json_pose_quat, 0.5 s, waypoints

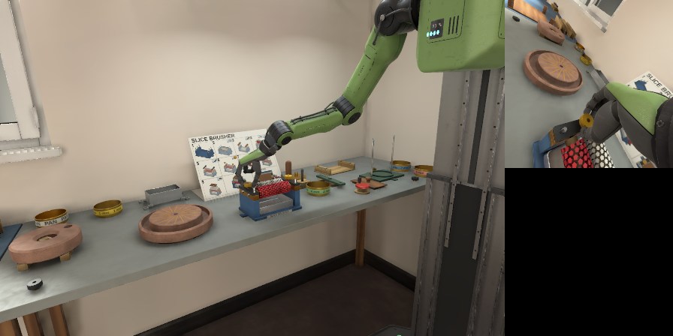R 429 -473 126, 4 -12 -99, 72 -68 11, 23, tips 14 30 124, 24 68 125, 6 67 125, -10 40 63. Base. Camera 829 452 438, -40 -88 -25, -90 42 -5
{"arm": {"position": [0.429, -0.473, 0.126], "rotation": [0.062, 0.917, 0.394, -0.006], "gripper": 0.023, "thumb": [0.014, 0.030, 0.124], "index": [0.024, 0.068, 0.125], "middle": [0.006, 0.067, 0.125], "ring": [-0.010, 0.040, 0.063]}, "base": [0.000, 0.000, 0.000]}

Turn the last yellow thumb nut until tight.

{"arm": {"position": [0.431, -0.473, 0.127], "rotation": [-0.054, 0.993, -0.102, 0.009], "gripper": 0.008, "thumb": [0.016, 0.045, 0.119], "index": [0.022, 0.061, 0.124], "middle": [0.006, 0.059, 0.122], "ring": [-0.010, 0.041, 0.057]}}
